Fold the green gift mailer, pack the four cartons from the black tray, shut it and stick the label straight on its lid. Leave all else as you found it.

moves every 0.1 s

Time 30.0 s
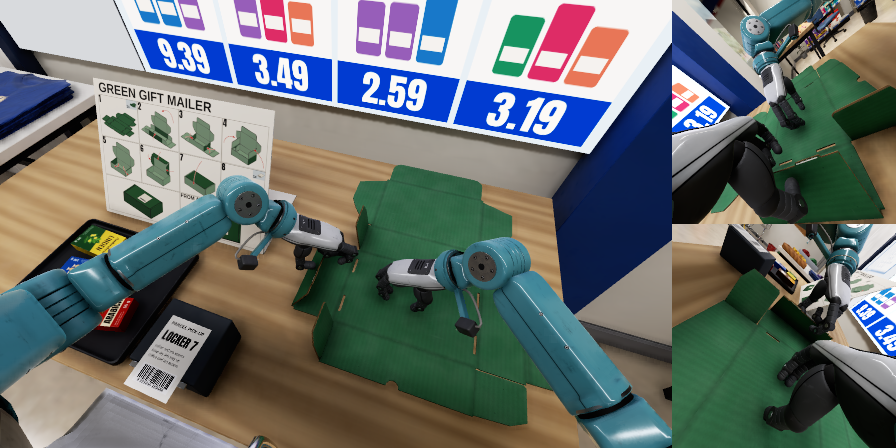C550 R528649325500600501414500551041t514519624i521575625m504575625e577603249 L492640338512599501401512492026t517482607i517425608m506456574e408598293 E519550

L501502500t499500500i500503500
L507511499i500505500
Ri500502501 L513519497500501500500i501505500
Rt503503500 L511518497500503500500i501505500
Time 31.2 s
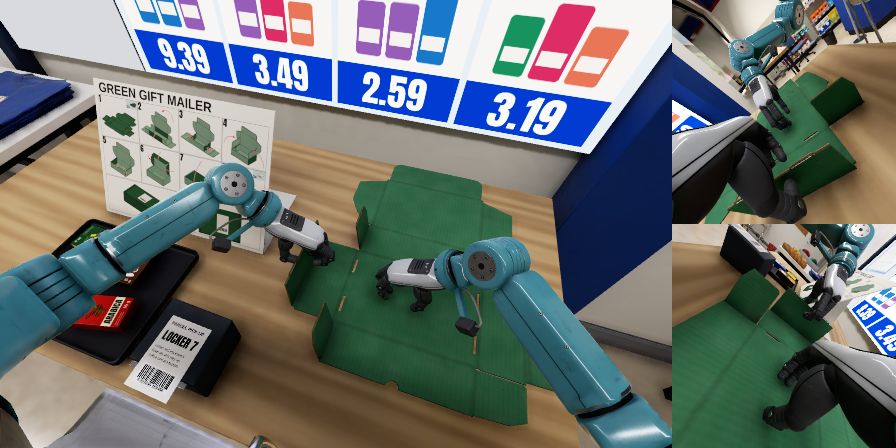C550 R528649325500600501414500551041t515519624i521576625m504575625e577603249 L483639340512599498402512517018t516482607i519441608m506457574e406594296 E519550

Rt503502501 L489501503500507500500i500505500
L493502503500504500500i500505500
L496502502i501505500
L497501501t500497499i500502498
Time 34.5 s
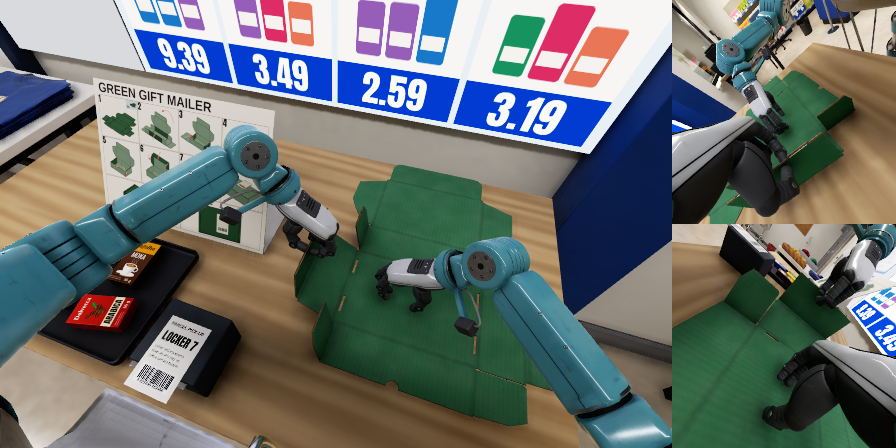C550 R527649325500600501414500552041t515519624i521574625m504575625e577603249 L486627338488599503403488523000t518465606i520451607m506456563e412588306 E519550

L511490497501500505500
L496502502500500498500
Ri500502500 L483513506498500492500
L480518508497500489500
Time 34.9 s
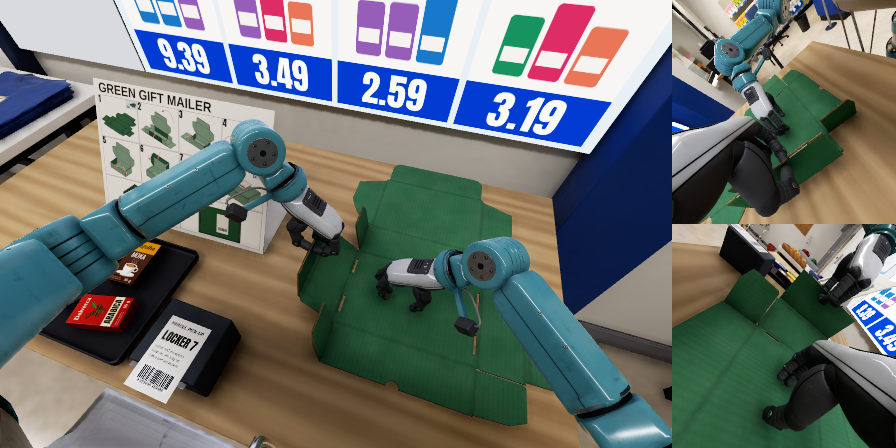C550 R527649325500600501414500552040t515519624i521574625m504575625e577603249 L486627338489599503403489523000t518465606i520451607m506455563e411588305 E519550

L484517506498500490500
Rt500500501 L491511504499500495500
Ri500502501
hold
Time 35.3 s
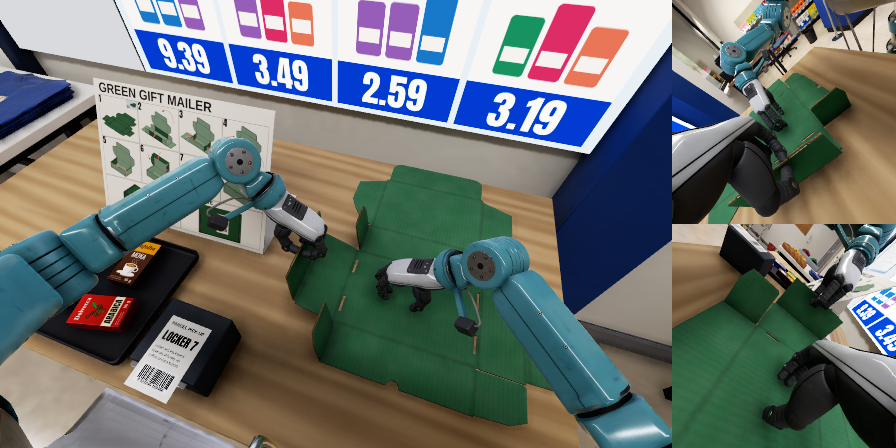C550 R527649325500600500414500552041t515519625i521576626m504575625e577603249 L482632340499600501403499523000t518465606i520451607m506455563e407589302 E519550

hold
Rt500499500 L500501501500500500500t500498498i500507495
Lt500499500i500502499
Ri500501500 L500500501t500501500i500499500
Lt500501500
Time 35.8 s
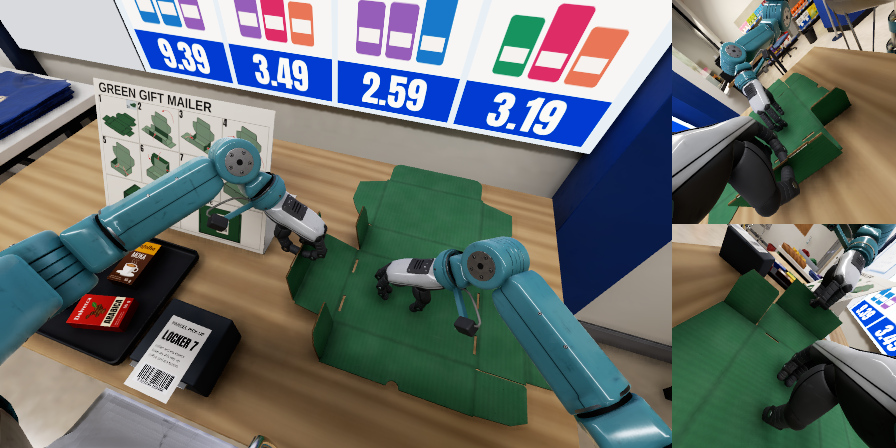C550 R527649325500600501414500552041t515518625i521575626m504575625e577603249 L482632340499600501403499523000t518466607i521450608m506455563e407589302 E519550

Rt500500499 Lt500502500i500498501
Lt500503500i500498500
Ri500502500 Lt500506501i500493501m500500502
Lt499509501i498485500m500501506
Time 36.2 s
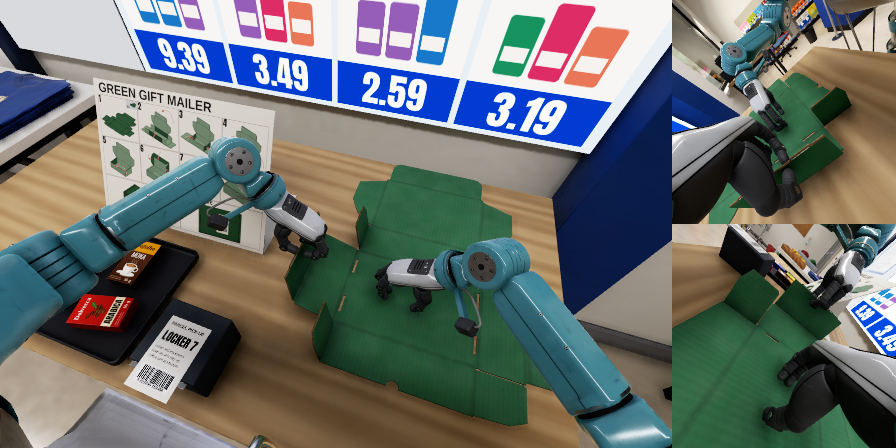C550 R527649325499600501414499552042t515518624i521575625m504575625e577604249 L482632340499600501403499523006t518471607i521445608m506456564e407589302 E519550

Rt501500500 Lt498513500i498481500
Ri500501500 Lt497513501i497482499m500500506
Rt501500501 Lt498508500i497489499m500500506
Lt499502499
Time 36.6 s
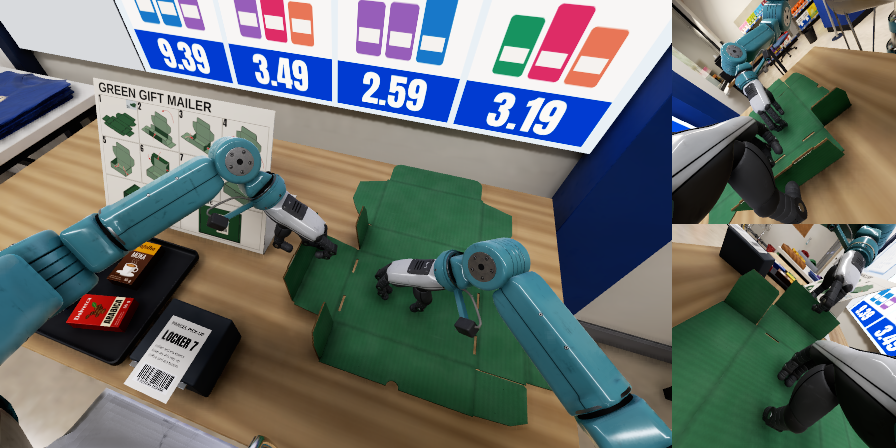C550 R527649325499600501414499552042t515518624i521576625m504575625e577604249 L482632340499600501403499523029t516485608i517425607m506457572e407589302 E519550

R501507498 L501500500t501498498i499499500m500500503
R501502498t501500501 L501497500t501497499
R501496498 L500492500
R501485499 L499480500
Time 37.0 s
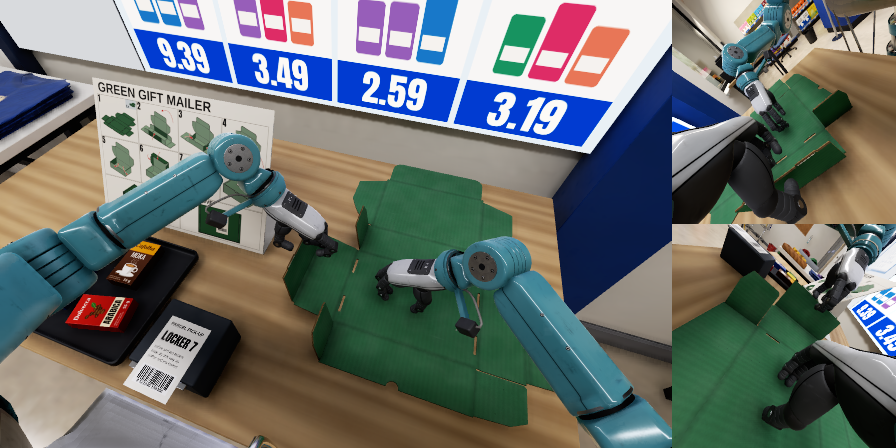C550 R527647324500600500414500551042t516518625i521576625m504575625e577603248 L482629339499600500403498523026t516482606i516425607m506456574e407589302 E519550

R501476500i500499500 L500470500
R500475500t499500500 L500470501
R500478500 L500476500
R500486501 L500487500
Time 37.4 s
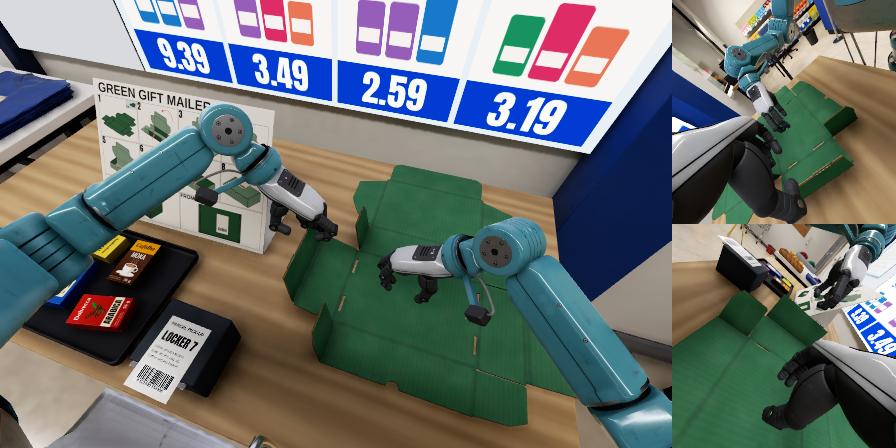C550 R527637324500600501414500552041t515518625i521575625m504575625e579602250 L482618340499600501403498523026t516482607i516425607m506456574e406585305 E519550

L500496500
L500500500
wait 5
L500500499
hold
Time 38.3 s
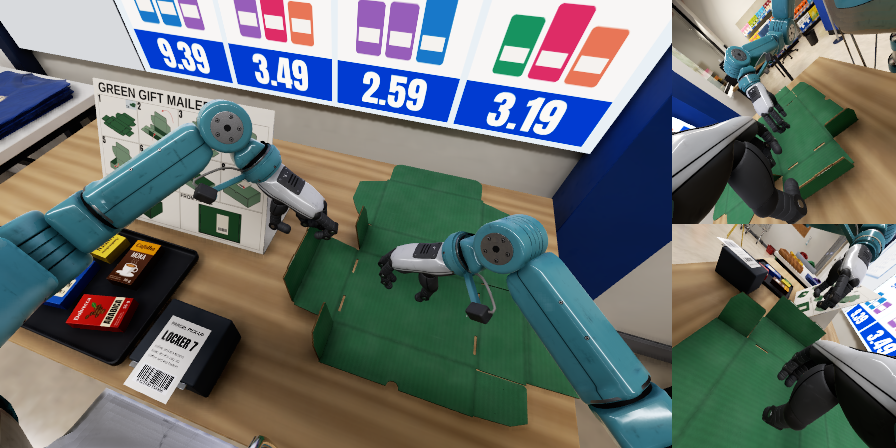C550 R527637324500600500414500552041t515518625i521575625m504575625e579601251 L482617339499600501403499523026t516482607i516425607m506456574e406585305 E519550

L500500500
hold
Lt500500501i500499502m500500501
Lt501504508i500493510m499499512
Lt501514516i501481517m498488533
Lt500524515i502476513m498459546
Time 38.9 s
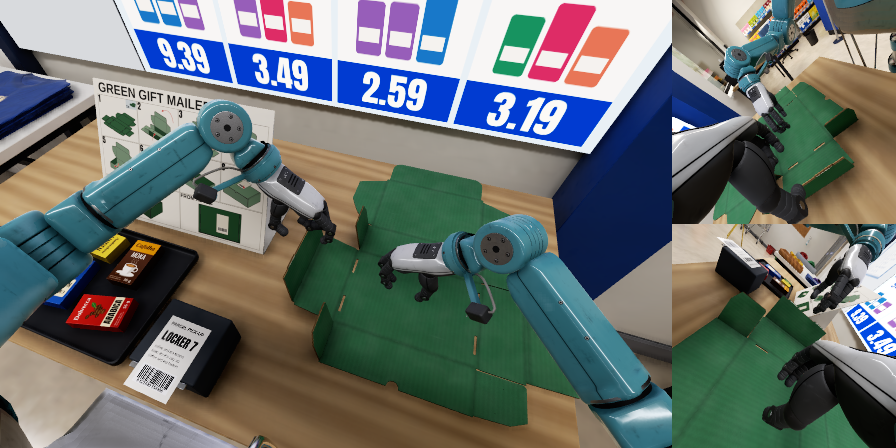C550 R527637324500600500414500552041t515518625i521575625m504575625e579601251 L482617339499600501403499523045t518491619i516410623m505452599e406585305 E519550

Lt497525508i505482506m499446537
Lt500517501m500456516
Lt499507499i503496499m500473502
Lt500502499m500487499
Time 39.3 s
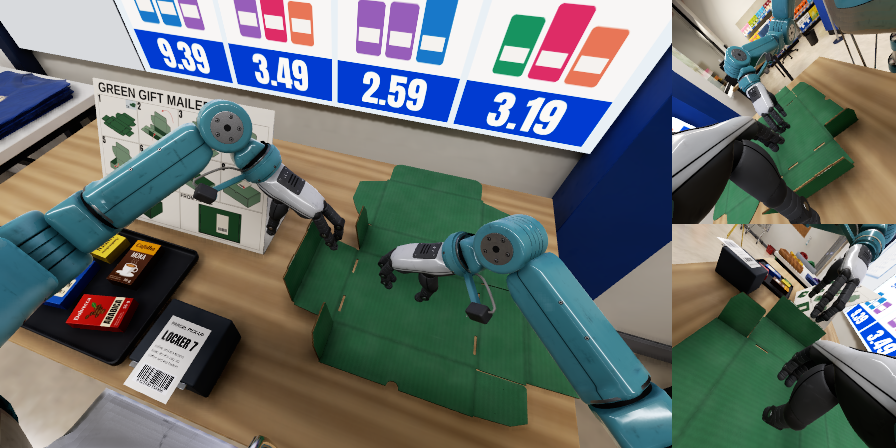C550 R527637324500600500414500552041t515518625i521575625m504575625e579601251 L482617339499600501403499523096t516511623i521397625m504398625e406585305 E519550

Lt499501500m500493500
hold
hold
Rt500496500i500505501m500495498
Rt500486501i498515502m500483487
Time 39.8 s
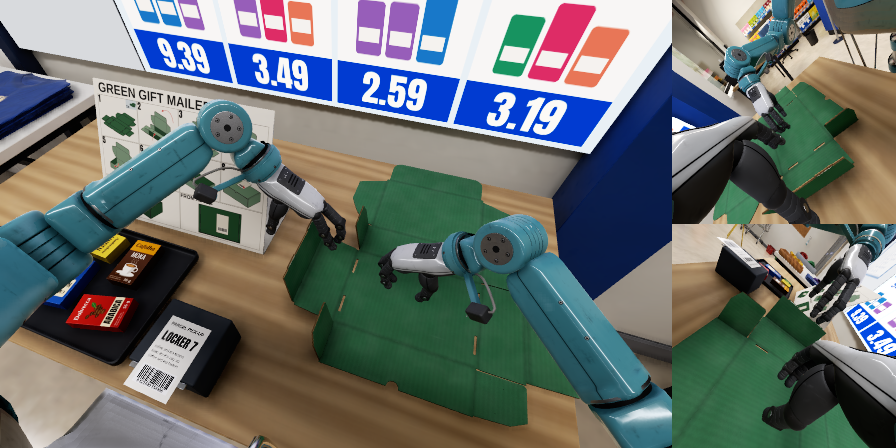C550 R527637324500600500414500552043t515516625i521578626m504572623e579601251 L482617339499600501403499523096t515512623i521399626m504393625e406585305 E519550

Rt500476500i496524500m501471468
Rt501476498i495523497m502475460
Rt500483497i496515496m502488466
Rt500491498i498506498m501497485
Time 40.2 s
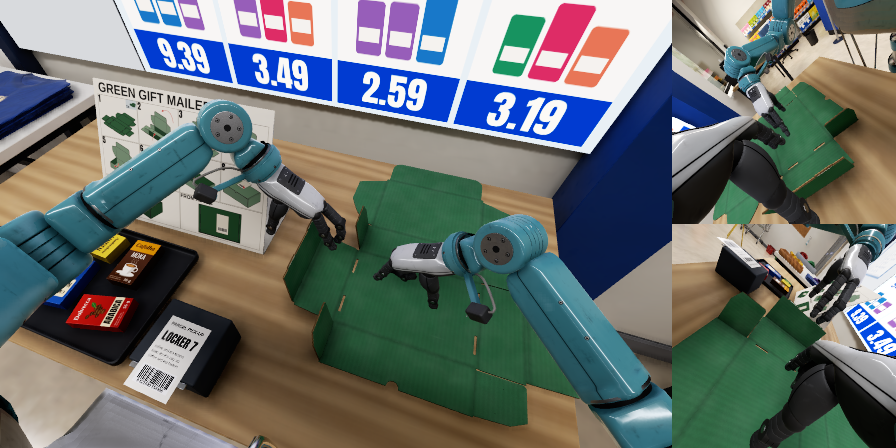C550 R527637324500600500414500552068t515490624i516602625m506544579e579601251 L482617339499600501403499523096t515512623i521399626m504393625e406585305 E519550

Rm500499494
Rm500500496
hold
hold
hold
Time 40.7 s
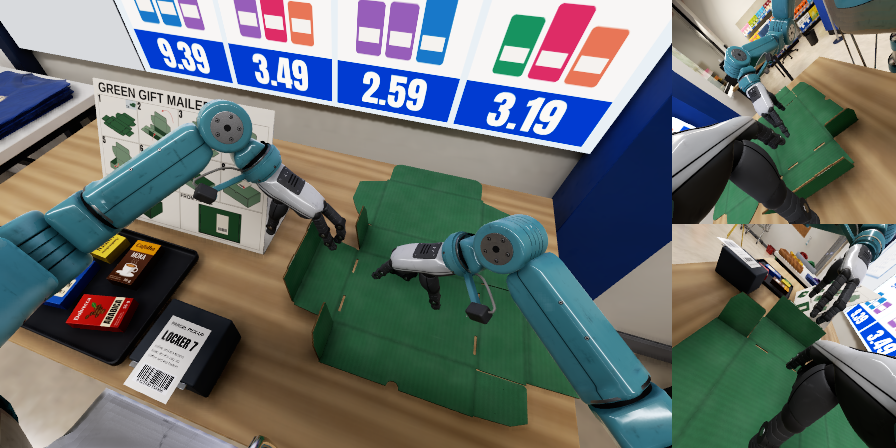C550 R527637324500600500414500552071t515488623i515605624m506544574e579601251 L482617339499600501403499523096t515512623i521399626m504393625e406585305 E519550

R518500485501503501500t500507502i500498501 L511490490t500493502i500499500m500503500
R537500471501507502500t500512501i500493501 L523482480t500487502i500505500m500508500
R545500465502508502500t500515500i500489501e531507452 L532486472500500500500t500484501i500509500m500512500
R544500465502508502500t500511497i500488500e528503451 L536495468i500510499m500512500
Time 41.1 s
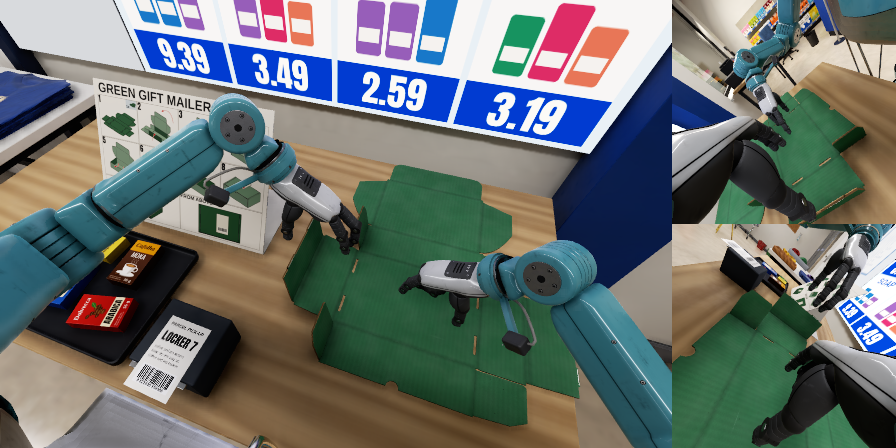C550 R540637315498600503419497558056t515499624i515597625m506544574e588604237 L490612332499600501403498523083t516500625i521405626m504401625e410586307 E519550

R542502465502508502500t500509492i500487492 L537500467499500499500t500491499i500509499m500512500
R542505465502508503500t501511485i500487485 L537504468t500489500i500510500m500512500
R542509465501508503500t501510486i501489484 L532516472500499499500t500487500i500512500m500512500
R540512465501508502500t500505494i500495495 L524530479t500494500i500511500m500512500
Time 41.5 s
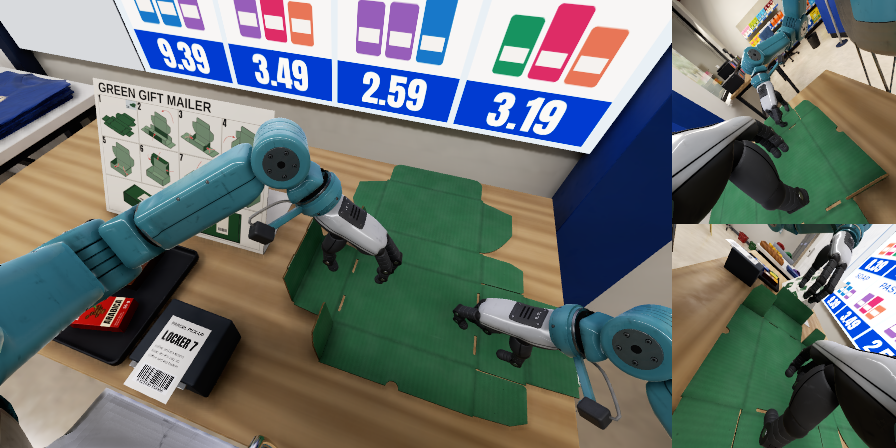C550 R558639299494600506427492568032t516514611i516579611m506544574e600601214 L506615319499600500403499523055t516487625i521418626m504416625e420591306 E519550

R537513467502508502500t500508496i501494497m500500499 L513542488500500499500t500497500i500505500m500505500
R534512470502507502500t500501498i500499498m500500501 L504548496t500498500i500503500m500505500
R523508480501505501500t500502497i500499497m500500501 L500550500t500497500
R510505491500503501500t500504498i500497498m500500499 L499548501t500498500i500503500m500502500
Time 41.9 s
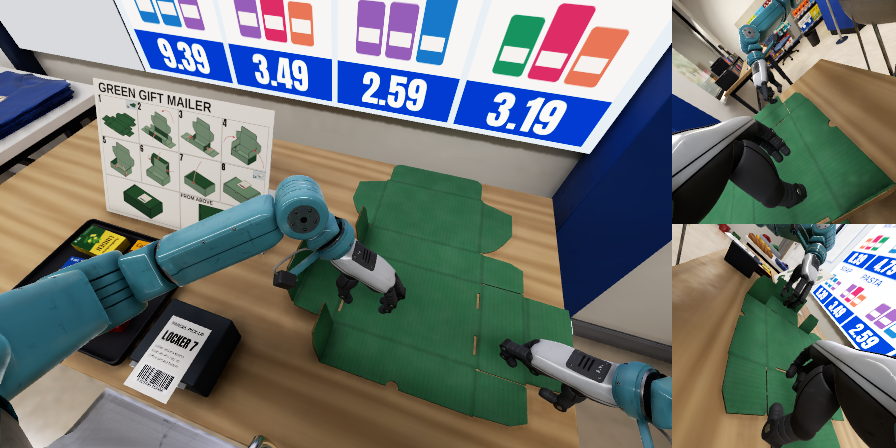C550 R572643287492599509434488574027t516518607i516576608m506543575e606594197 L509635316500600500403500523044t516483624i521424625m504424625e421598300 E519550

R503502497t500501499i500499499m500500499 L499538500i500501500
L500526500
R500500500m500500501 L500519500
L500516500
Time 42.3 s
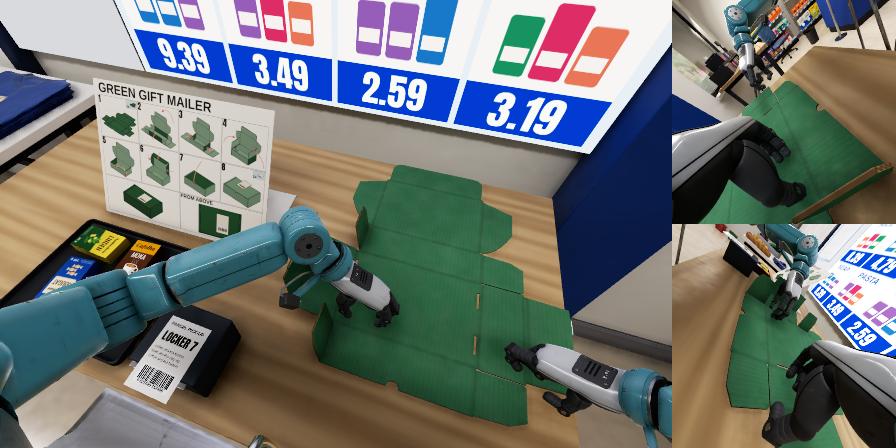C550 R573644286492599509435488575025t516519606i516575607m506543574e606593195 L509648316500600500403500523042t516482624i521425625m504425625e421601296 E519550

L500510500
Lt499498500
hold
Li500499500
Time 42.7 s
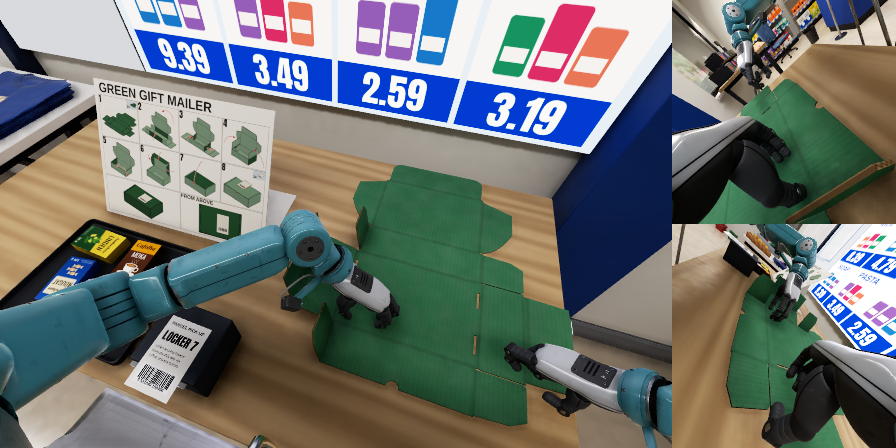C550 R573644286492599509435488575025t516519606i516575607m506544574e606593196 L509649316500600500403500523043t516483624i521426625m504425625e422601296 E519550

R500502501 Lt499497500
R499513501 Lt498496500
R499523501 L499508500i500498500
R499522501
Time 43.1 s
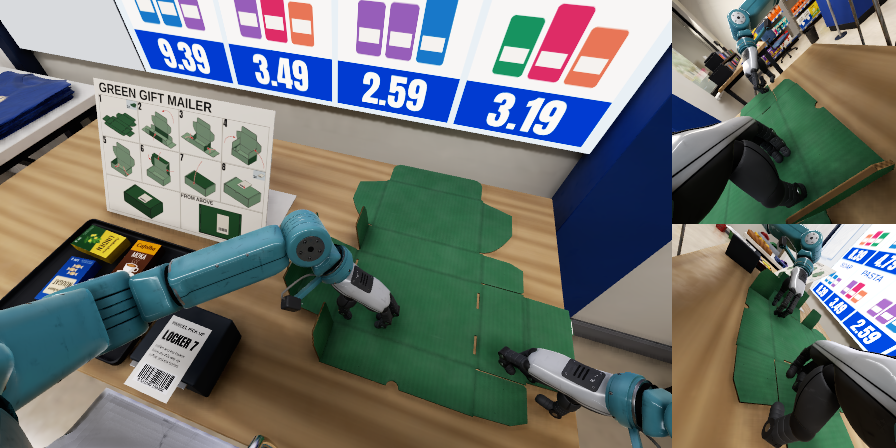C550 R572650287492599509435488575025t516519606i516575607m506544574e605595196 L509649316500600500403500523043t516483624i521426625m504425625e422601296 E519550

R498515501e492508500
R496508502 Lt498495500i500498501
R494503502
R495500503
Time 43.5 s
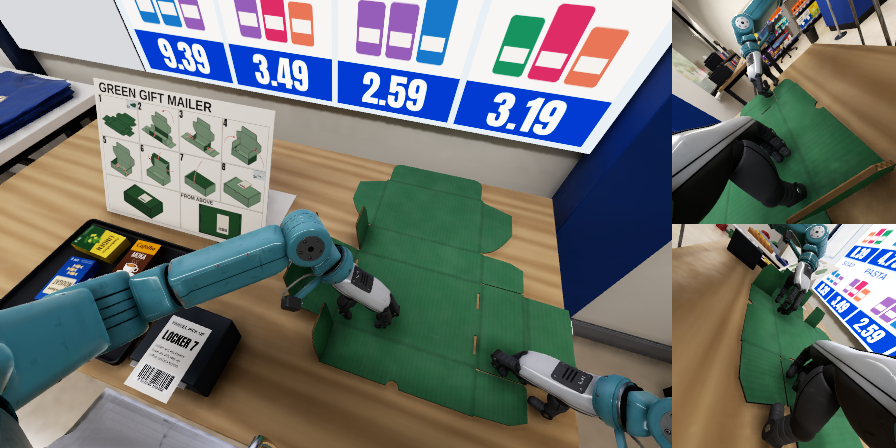C550 R571653287492599509435488575026t515518606i516575607m506544574e602598197 L509649316500600500403500523043t516483625i521426625m504425625e422601296 E519550

R494499503 Lt497494499
R495496503t501501500
R495493502 Lt497493499
R495490502 Li500496500
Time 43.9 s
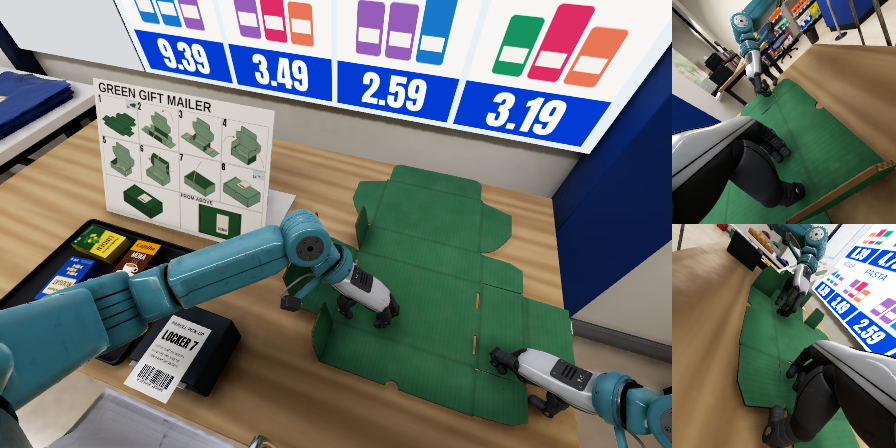C550 R570651287492599509435488575027t514516608i516575607m506544574e602598197 L509649316500600500403500523040t514481624i521426625m504425625e421601296 E519550

R494489503t503503498
R493489503
R492488503t503504498
R491488504 Lt499496500i501496501
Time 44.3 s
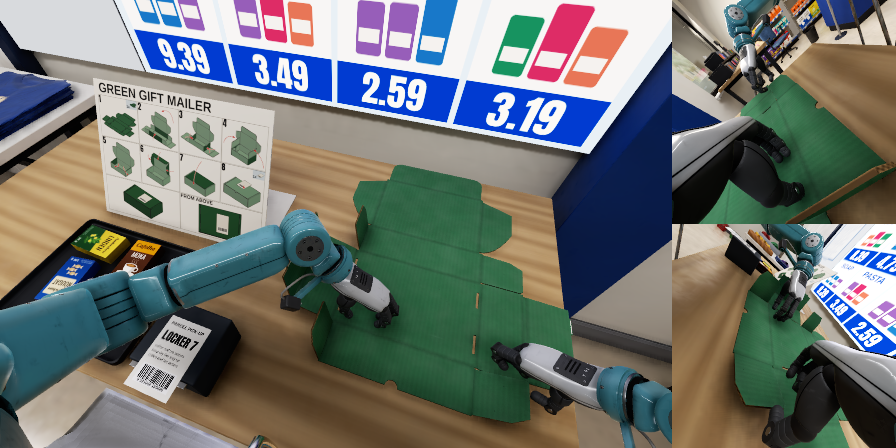C550 R569646288493599509435488575028t515516607i516575607m506544574e603597198 L509649316500600501403500523041t514481624i521426625m504425625e421601296 E519550

R489488504t504505497
R488488505 Lt500496500
R486488506t504505498
R483488506t504504498 Li500494501
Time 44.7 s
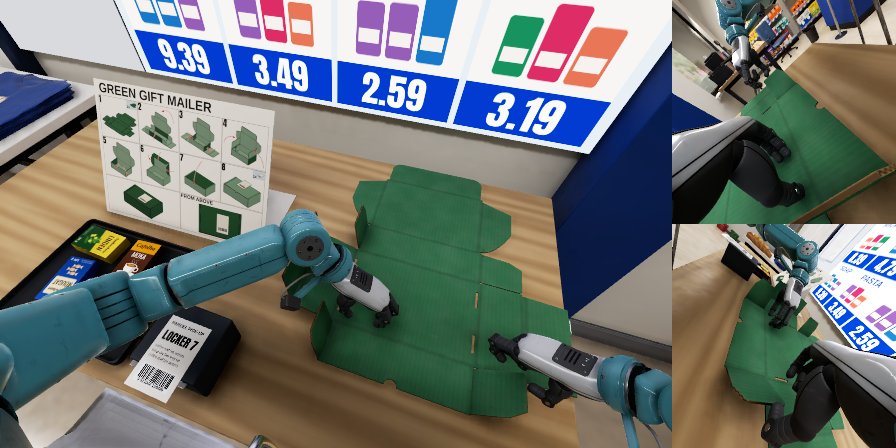C550 R565640289493599509435488575025t517519606i516575607m506544574e604597199 L509649317500600501403500522041t514482624i521426625m504425625e421601296 E519550

R479488507
R476490509
R473493510t502501500 Lt501496499
R471497510t501499501 Lt501496500
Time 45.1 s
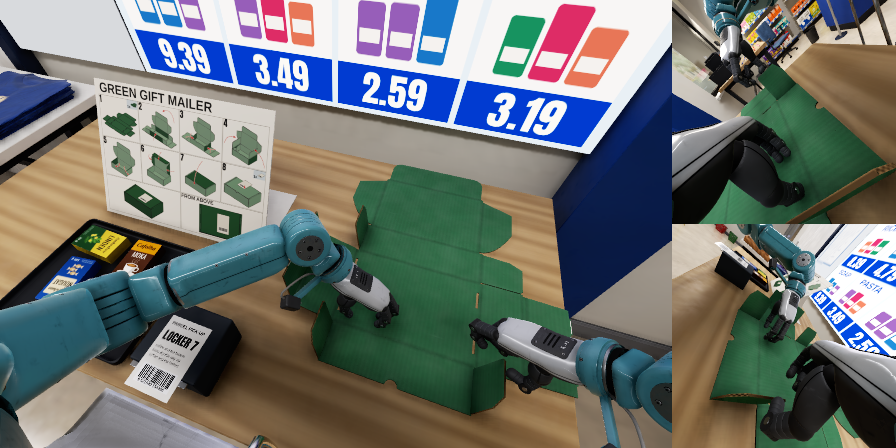C550 R556634293492599509435488575021t519523604i516575607m506544574e601600205 L509649316500600501403500523041t514481624i521426625m504425625e422601296 E519550

R471502510t500498501 Li500494501
R472512510t498497502 Lt502496500
R473521509t498495502
R474523509t498496502 Li500494501
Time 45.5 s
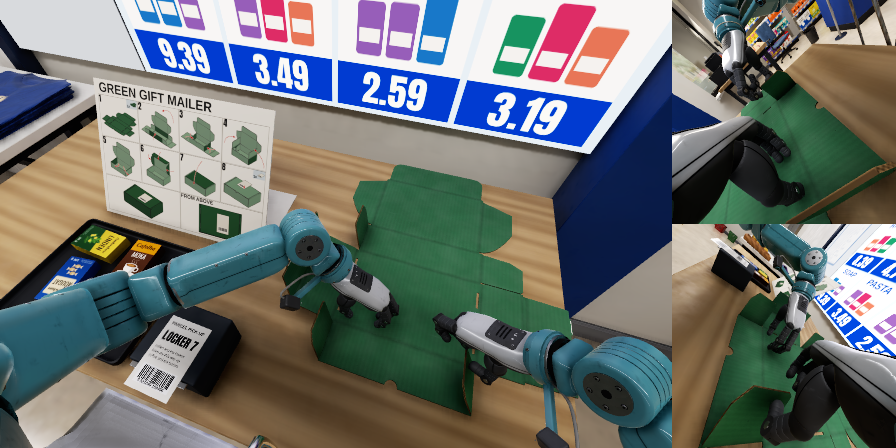C550 R544639296492599509435488575025t518519606i516575607m506544574e593606210 L509649316500600500403500523041t514481624i521426626m504425625e421601296 E519550

R477524508t498497501 Lt502497500i500493501
R483524507e480510502
R489521505
R495512502
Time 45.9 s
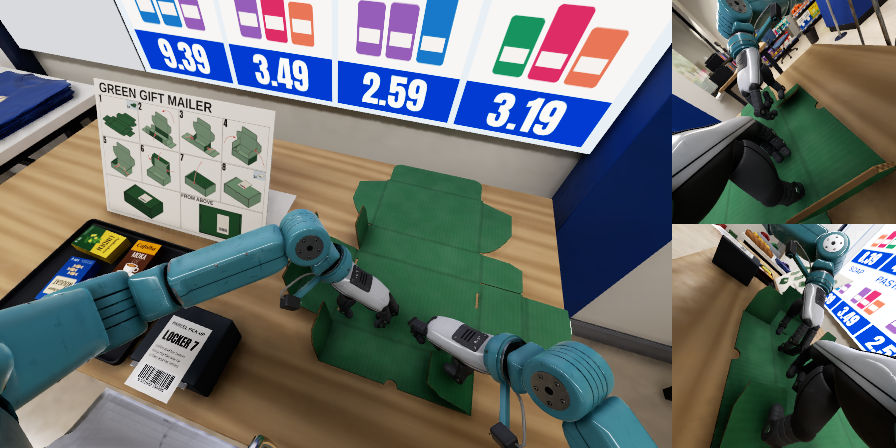C550 R537649299492599509435488575027t516517607i516575607m506544574e585611212 L509649316501600500403500523041t514481624i521426626m504425625e421601296 E519550

R500501500 Lt502497500i500493500
R508484498t501501500
R517471496 L500507499t503498500
R526470492 L500500499
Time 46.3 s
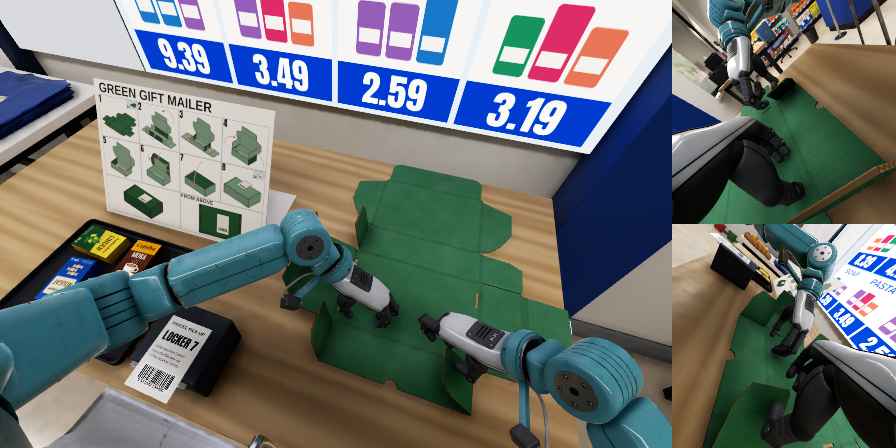C550 R542640297492599510435488575026t517518607i516575607m506544574e589609211 L509649316500600501403500523042t515481624i521423625m504425625e422601296 E519550

R533474489t500501500 L502492502
R538478487 L508489512500499500500t501499500
R539482490 L514491523500498500500t499502500i500504500
R536489511 L518496529500498500500t498502500i500505500
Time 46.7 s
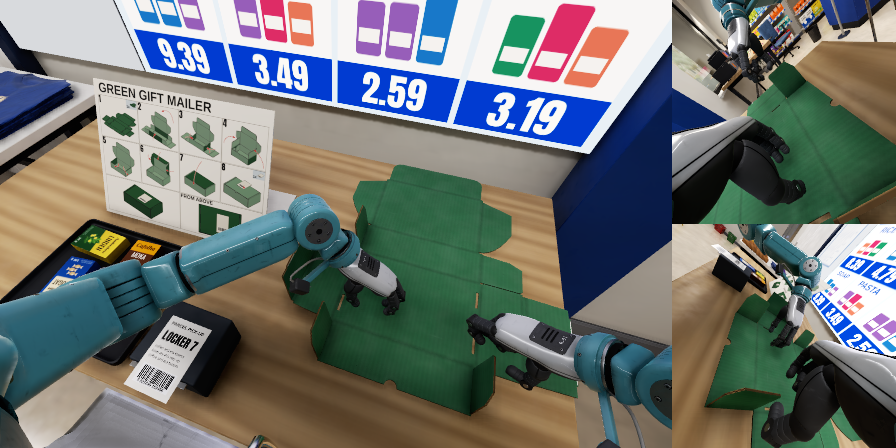C550 R558632293492599509435488575025t516519607i516575607m506544574e601600206 L513645323500600500402500521042t517480624i521421626m504425625e425600299 E519550

R533496533e507496526 L519498531500498500500i500505500
R531501544e500500536 L519499532500498500500
R531503544e499498538 L519500532500498500500
R531507543 L519500531500498499500
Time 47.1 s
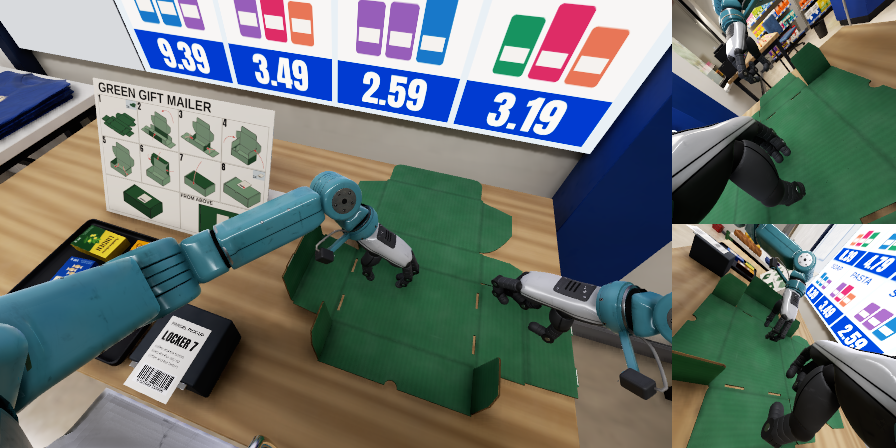C550 R572632311491599509435488575025t516519607i516575607m506544574e603599219 L522645336500600499402500518041t515481624i521425626m504425625e438596305 E519550

R530513542 L518501529501498499500
R529518542 L513505522501498500500
R528520540 L507510513
R527521538 L503512506
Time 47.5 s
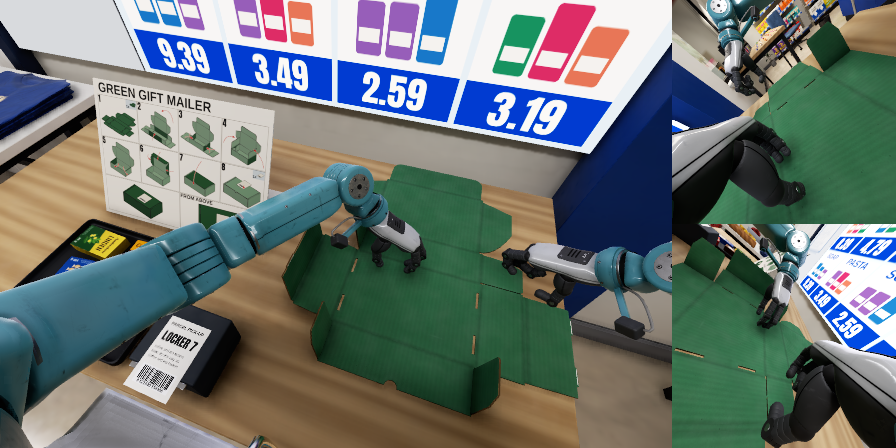C550 R584639329491599509435487575025t516519607i516575607m506544574e600596236 L526648344500600500401500516041t515481624i521425626m504425625e448592307 E519550

R525519534 L501511502
R517513522 L500508500
R508507511
hold
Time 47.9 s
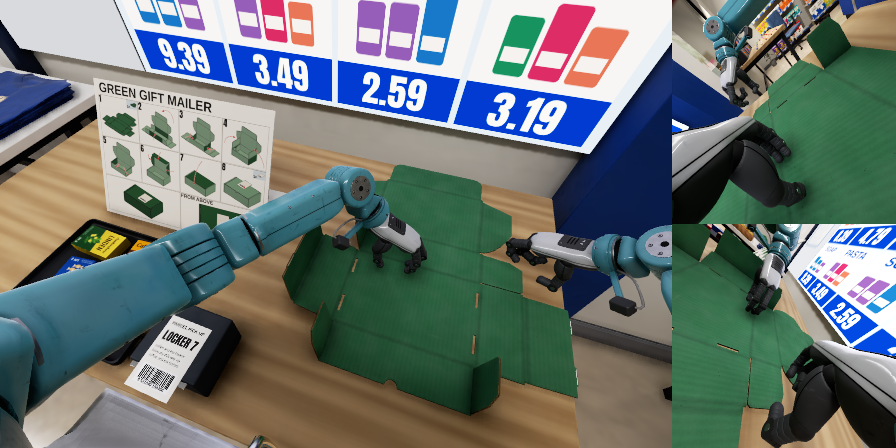C550 R590644337491599509435487575025t516519607i516575607m506544574e596592249 L527649345500600500401500516042t516482624i521426625m504425625e449592308 E519550

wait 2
Lt499499500i499499500
hold
R501502501
hold
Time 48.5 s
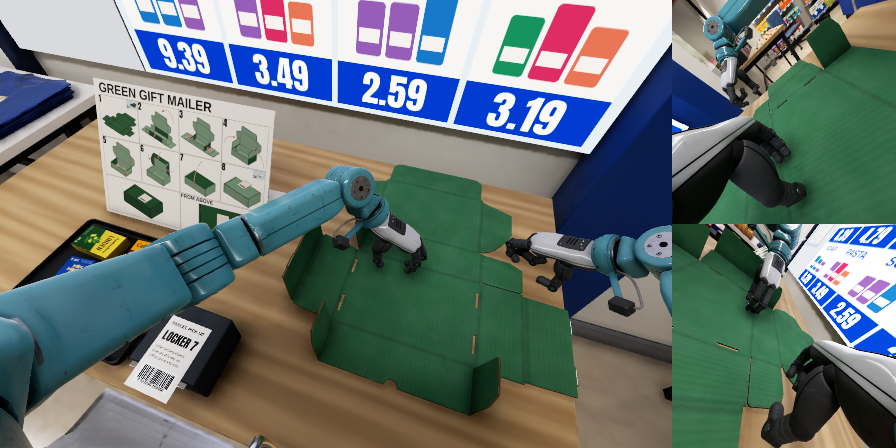C550 R590644337492599509435488575025t516519607i516575607m506544574e596592249 L527649345500600500401500516042t516482624i521426625m504425625e449592308 E519550

Li500498500
hold
hold
R499513501 L498507499t498498500
R498525501 L498508499
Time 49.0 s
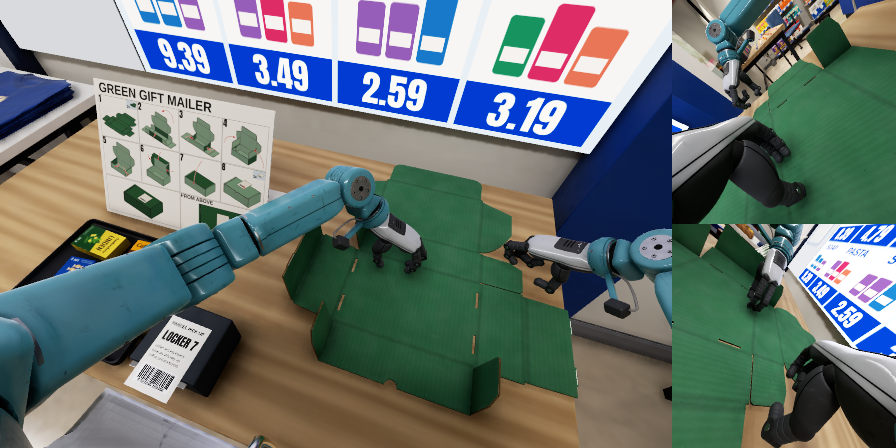C550 R590648338492599509435488575025t516519607i516575607m506544574e595592249 L527649345500600500401500516042t516482624i521425625m504425625e449592308 E519550

R498524501
R498516501
R497508502
R494503503
